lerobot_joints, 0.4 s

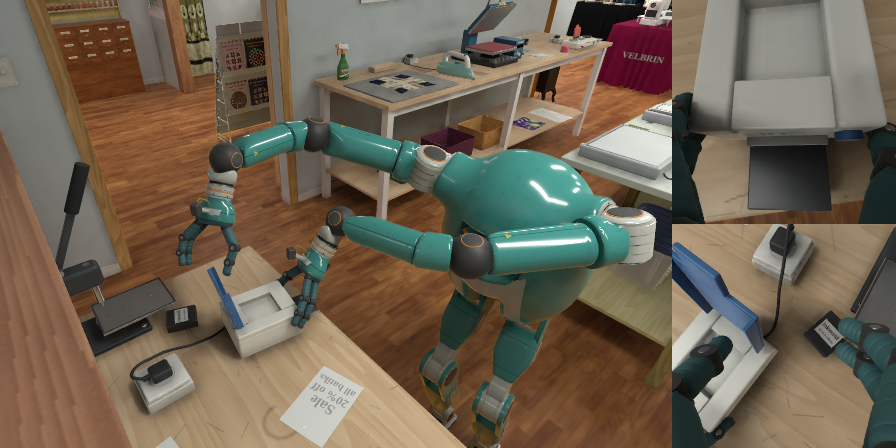R joints 109 86 -79 72 -69 62 -104, 661 -417 1056, 52 23 -82, 40 -92 0, 87, tips 0 -52 146, 12 52 147, -12 52 147. L joints 115 -12 -71 46 -137 76 -25, 542 -299 928, 66 -13 -74, -33 -94 -13, 126, tips 0 76 145, 12 -76 145, -12 -71 147. Torso joints 425. Camera 1009 296 1648, -61 -57 -55, -68 73 0
{"right_j1.pos": 108.5, "right_j2.pos": 86.3, "right_j3.pos": -79.2, "right_j4.pos": 72.3, "right_j5.pos": -69.4, "right_j6.pos": 62.3, "right_j7.pos": -104.4, "right_grip.pos": 69, "right_thumb_x.pos": 0.0, "right_thumb_y.pos": -52.4, "right_thumb_z.pos": 145.7, "right_index_x.pos": 11.5, "right_index_y.pos": 52.0, "right_index_z.pos": 146.7, "right_middle_x.pos": -11.5, "right_middle_y.pos": 52.0, "right_middle_z.pos": 146.7, "left_j1.pos": 115.2, "left_j2.pos": -12.4, "left_j3.pos": -70.9, "left_j4.pos": 46.1, "left_j5.pos": -136.7, "left_j6.pos": 76.1, "left_j7.pos": -25.0, "left_grip.pos": 100, "left_thumb_x.pos": 0.0, "left_thumb_y.pos": 75.6, "left_thumb_z.pos": 144.7, "left_index_x.pos": 11.5, "left_index_y.pos": -76.1, "left_index_z.pos": 145.0, "left_middle_x.pos": -11.5, "left_middle_y.pos": -71.1, "left_middle_z.pos": 146.6, "t1.pos": 425.1}

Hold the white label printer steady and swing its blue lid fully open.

{"right_j1.pos": 108.3, "right_j2.pos": 92.8, "right_j3.pos": -81.9, "right_j4.pos": 82.4, "right_j5.pos": -79.4, "right_j6.pos": 59.0, "right_j7.pos": -82.5, "right_grip.pos": 70, "right_thumb_x.pos": 0.0, "right_thumb_y.pos": -52.5, "right_thumb_z.pos": 145.7, "right_index_x.pos": 11.5, "right_index_y.pos": 52.4, "right_index_z.pos": 146.7, "right_middle_x.pos": -11.5, "right_middle_y.pos": 52.4, "right_middle_z.pos": 146.7, "left_j1.pos": 115.7, "left_j2.pos": -11.2, "left_j3.pos": -70.6, "left_j4.pos": 49.5, "left_j5.pos": -136.4, "left_j6.pos": 78.3, "left_j7.pos": -23.8, "left_grip.pos": 100, "left_thumb_x.pos": 0.0, "left_thumb_y.pos": 90.9, "left_thumb_z.pos": 135.4, "left_index_x.pos": 11.5, "left_index_y.pos": -90.0, "left_index_z.pos": 136.0, "left_middle_x.pos": -11.5, "left_middle_y.pos": -87.8, "left_middle_z.pos": 137.9, "t1.pos": 425.1}
